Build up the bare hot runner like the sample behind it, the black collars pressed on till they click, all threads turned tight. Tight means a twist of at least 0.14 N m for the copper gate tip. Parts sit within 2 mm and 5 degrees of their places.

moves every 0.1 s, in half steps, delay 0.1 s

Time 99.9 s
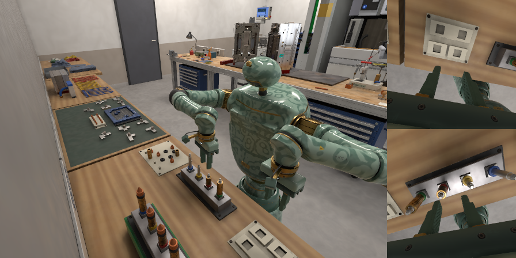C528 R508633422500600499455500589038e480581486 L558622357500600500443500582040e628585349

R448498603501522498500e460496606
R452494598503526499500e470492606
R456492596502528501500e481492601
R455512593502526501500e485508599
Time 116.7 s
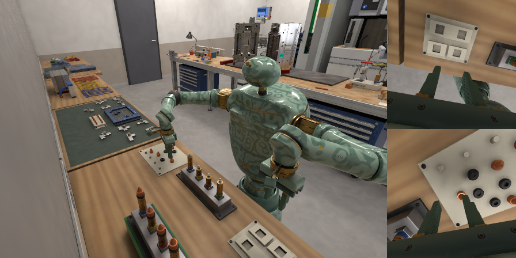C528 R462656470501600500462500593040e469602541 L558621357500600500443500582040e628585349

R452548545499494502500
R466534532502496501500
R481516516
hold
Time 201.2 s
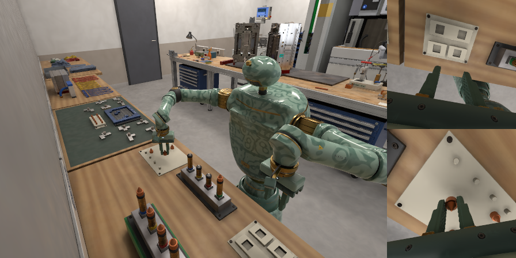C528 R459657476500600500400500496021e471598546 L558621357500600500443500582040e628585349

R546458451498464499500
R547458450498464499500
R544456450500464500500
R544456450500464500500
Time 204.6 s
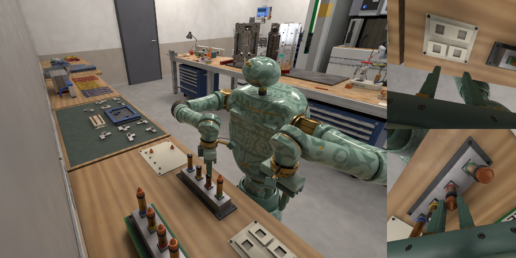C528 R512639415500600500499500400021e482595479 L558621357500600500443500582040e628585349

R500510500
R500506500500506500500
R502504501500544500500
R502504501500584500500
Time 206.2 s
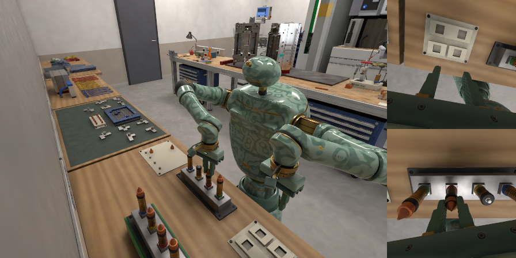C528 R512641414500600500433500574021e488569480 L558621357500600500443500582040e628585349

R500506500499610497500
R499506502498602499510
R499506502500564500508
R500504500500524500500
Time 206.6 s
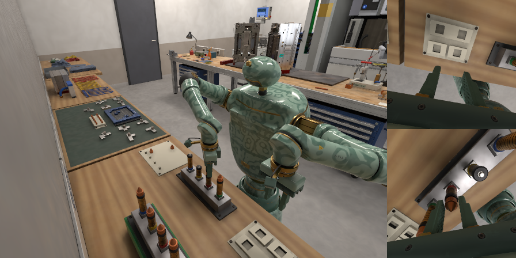C528 R512641415500600500501500600031e494561480 L558621357500600500443500582040e628585349

hold
hold
hold
hold
hold
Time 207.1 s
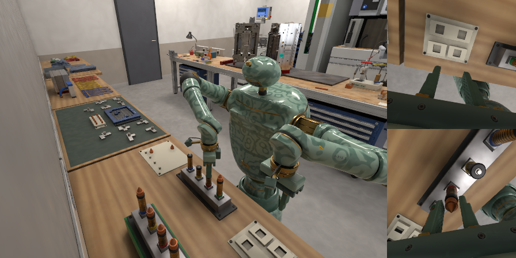C528 R512641414500600500506500600029e495560479 L558621357500600500443500582040e628585349

hold
R502500501500454500500
R502500501500410500500
R499500502500394500500
R500498500500392500500
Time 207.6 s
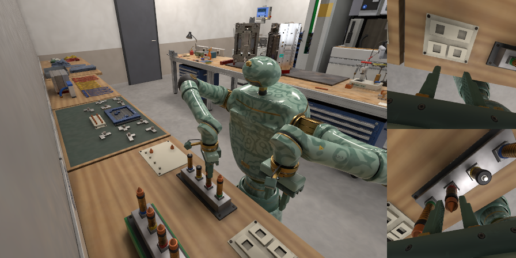C528 R512641414500600500473500596029e491564480 L558621357500600500443500582040e628585349

R502498501502392501500
R502498501499392502500
R500500500499392502500
R502500501500392500500
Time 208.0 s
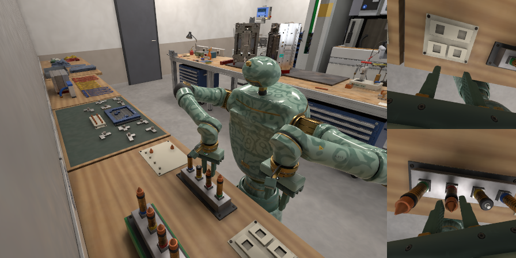C528 R512641414500600500412500547029e486574481 L558621357500600500443500582040e628585349

R502498501502392501500
R500498500500392500500
R500500500500392500500
R502500501499392502500
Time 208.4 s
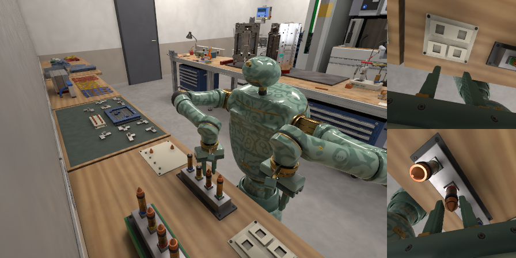C528 R512641414500600500405500468029e483583480 L558621357500600500443500582040e628585349

R502498501499392502500
R502498501499392502500
R502500501502392501500
R502500501502392501500e503546492
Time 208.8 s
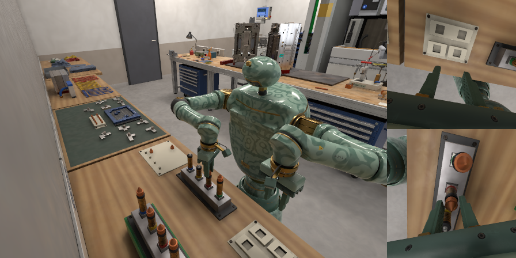C528 R512641414500600500458500409029e482592480 L558621357500600500443500582040e628585349

R502500501500390500500
R499500502499392502500
R499498502499392502500
R502498501500392500500e508544491
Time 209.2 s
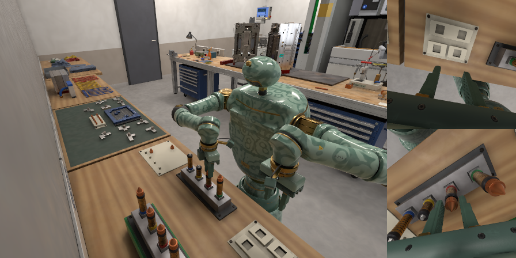C528 R512641415500600500537500407029e482601478 L558621357500600500443500582040e628585349

R502500501500392500500e508536491
R500500500499392502500e505514496
R500498500499392502500e500498500
R502498501499392502500e500496500
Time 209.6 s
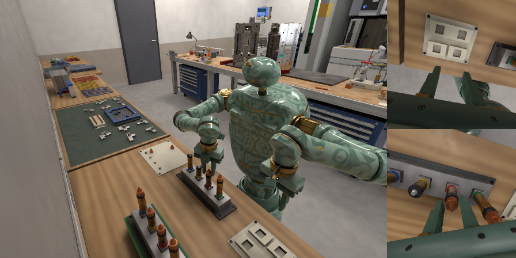C528 R512641414500600500593500463029e484608477 L558621357500600500443500582040e628585349

R502500501500392500500e500502500
R502498501500398500500e501504498
R502498501500436500500
hold
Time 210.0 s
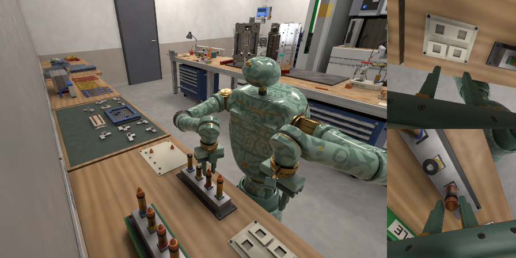C528 R512641414500600500592500540029e484608477 L558622357500600500443500582040e628585349

hold
R500500500500500500471
hold
hold
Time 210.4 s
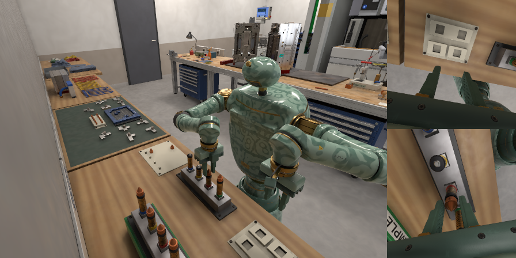C528 R512641414500600500587500549021e484608477 L558621357500600500443500582040e628585349

hold
R502500501500508500500
R502500501500546500500
R502500501500588500500
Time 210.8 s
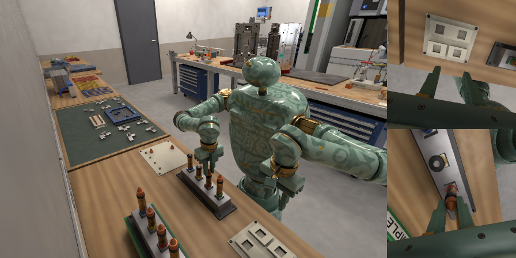C528 R512641414500600500590500543021e484608477 L558621357500600500443500582040e628585349

R502500501500608500500
R500500500500610500500
R500500500500610500500
R502502501500612500500
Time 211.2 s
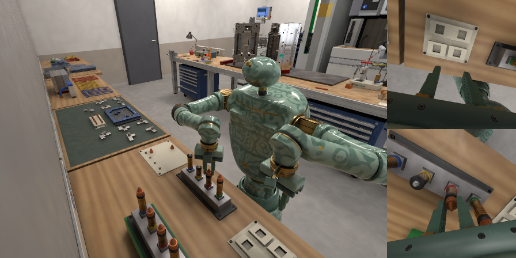C528 R512641414500600500590500457021e482596479 L558621357500600500443500582040e628585349

R502502501500612500500e499464504
R500502500499610497500
R500502500499610497500
R502502501500612500500
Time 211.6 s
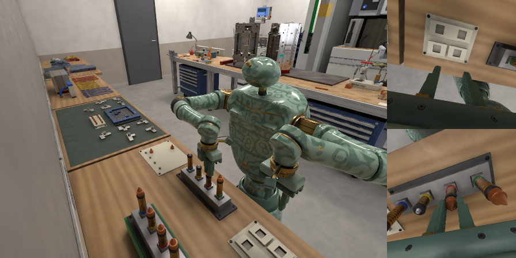C528 R512641414500600500539500408021e482590480 L558621357500600500443500582040e628585349

R502502501500612500500
R502502501500610500500
R502502501501610498500
R500502500501612498500
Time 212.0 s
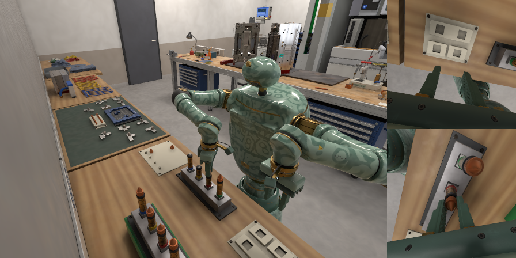C528 R512641414500600500458500409021e484580480 L558621357500600500443500582040e628585349

R502504501500612500500
R501504503500610500500
R501504503500610500500
R500504500500610500500
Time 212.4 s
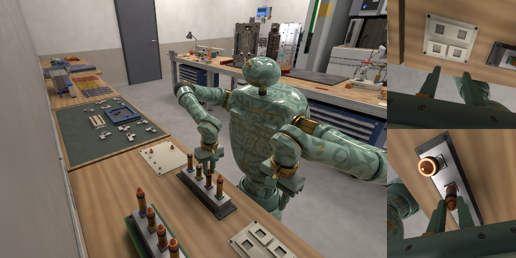C528 R512641414500600500404500471021e487571480 L558621357500600500443500582040e628585349

R500504500500610500500e532456493
R499504502500610500500
R499504502500612500500e517480497
R499504502500612500500e506494499
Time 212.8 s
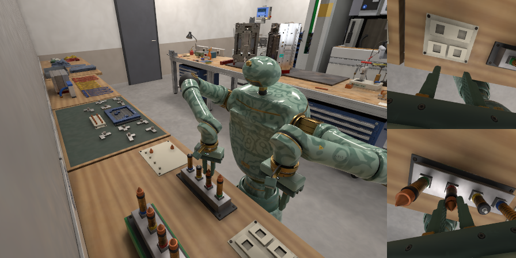C528 R512641414500600500414500551021e493561480 L558621357500600500443500582040e628585349

R499504502500610500500e503498499
R502504501500610500500e501500498
R502504501500612500500e500500500
R500504500500610500500
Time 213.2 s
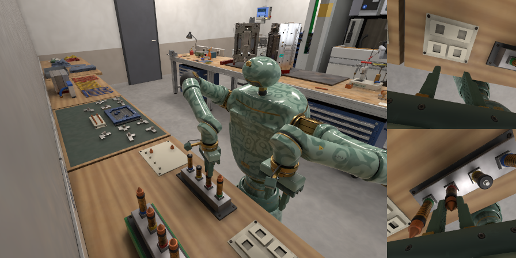C528 R512641414500600500480500598021e495560480 L558621357500600500443500582040e628585349

R499506502500610500500
R501506503500602500510
R499506502499566502509
hold
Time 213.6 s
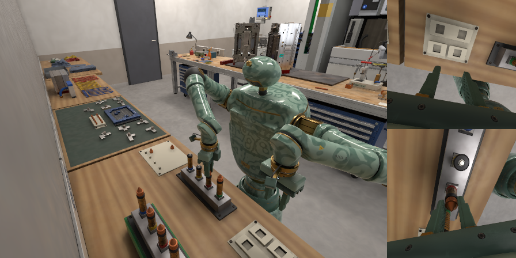C528 R512641415500600500553499585031e500555479 L558621357500600500443500582040e628585349

hold
hold
hold
R502498501500500500500
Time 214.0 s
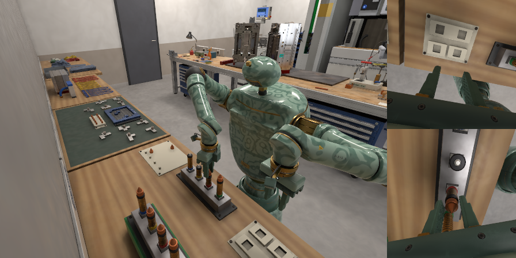C528 R512642414500600500557500582030e501554478 L558621357500600500443500582040e628585349

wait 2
R502500501500454500500
R502500501500410500500
R500500500500392500500
R500498500500392500500
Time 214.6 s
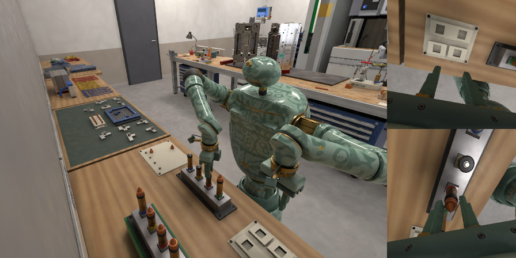C528 R512642415500600500528500596030e497558479 L558621357500600500443500582040e628585349

R502498501500392500500
R500498500500392500500
R500500500502390501500
R502500501502390501500
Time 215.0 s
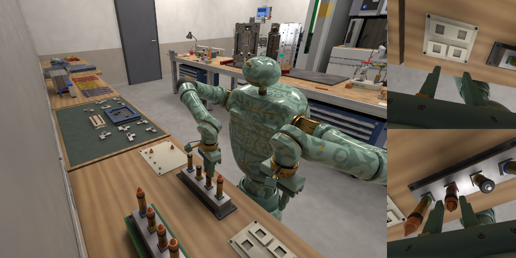C528 R512641415500600500449500586030e489567480 L558621357500600500443500582040e628585349

R502500501500392500500
R502498501500392500500
R500498500500392500500
R500500500500394500500
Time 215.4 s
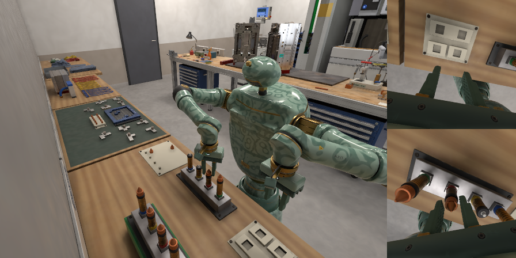C528 R512641415500600500402500522030e485577480 L558621357500600500443500582040e628585349

R502500501499392502500
R502500501499392502500
R502500501500392500500
R500500500500392500500
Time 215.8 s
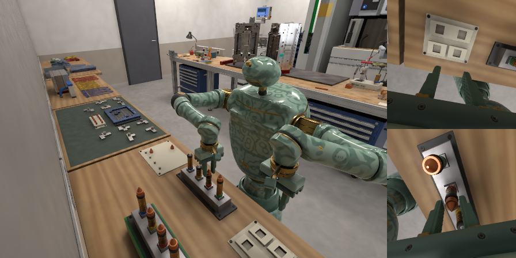C528 R512641414500600500417500444030e482586480 L558621357500600500443500582040e628585349

R500498500499392502500
R502498501499392502500
R502498501499392502500e502544494
R502500501502392501500
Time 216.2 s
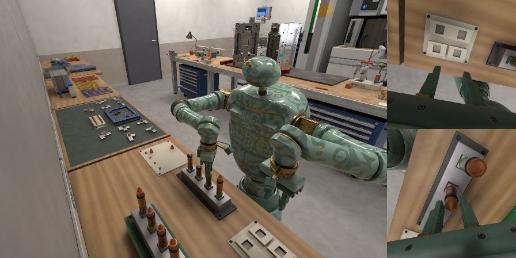C528 R512641414500600500483500401030e482595479 L558621357500600500443500582040e628585349

R502500501502390501500
R502500501499390502500e507544493
R501498503499392502500
R499498502500392500500e506528495
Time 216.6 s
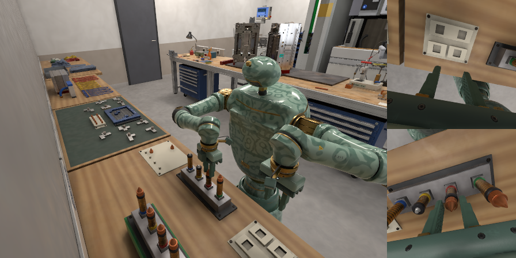C528 R512641414500600500560500420030e483604478 L558621357500600500443500582040e628585349

R500500500500392500500e502510497
R500500500500392500500e501504498
R502498501499392502500e500500500
R502498501499398502500e500500500
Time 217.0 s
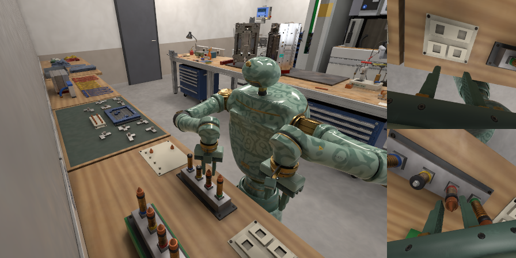C528 R512641414500600500599500488030e484608477 L558622357500600500443500582040e628585349

R502500501500436500500
hold
hold
R500498500500500500471
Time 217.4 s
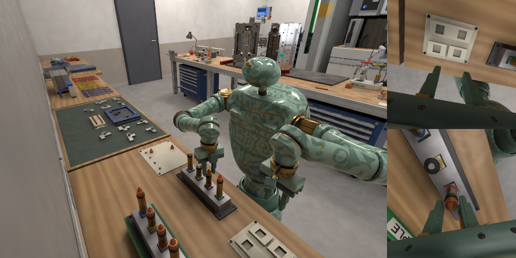C528 R512641414500600500593500537030e484608477 L558621357500600500443500582040e628585349

hold
hold
hold
R502498501499508502500
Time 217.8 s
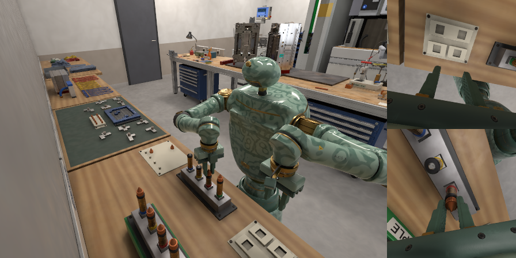C528 R512641414500600500593500537021e484608477 L558621357500600500443500582040e628585349

R502498501500548500500
R500498500500588500500
R500500500500608500500
R501500503500610500500
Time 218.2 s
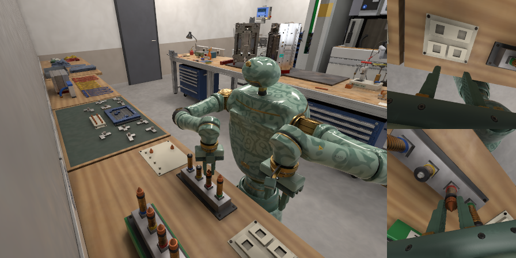C528 R512641414500600500600500493021e483604477 L558621357500600500443500582040e628585349

R501500503500610500500
R500500500500610500500
R500500500500612500500
R502500501500612500500
